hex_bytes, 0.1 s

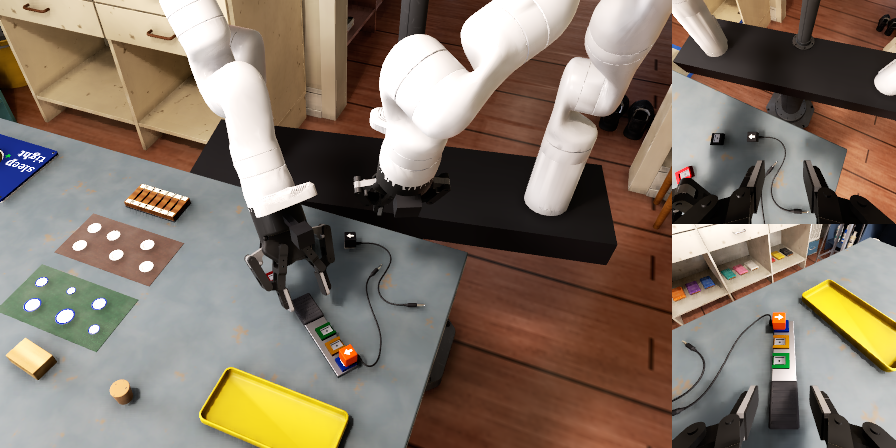R -52 673 509, 30 80 -52, -86 0 -51, 53. L 88 580 600, -1 91 41, 100 0 4, 41. Camera 728, 0 72 69, 100 1 0

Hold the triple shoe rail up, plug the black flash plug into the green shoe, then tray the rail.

7CF7FB8408008008006007FF80080080281B80185F
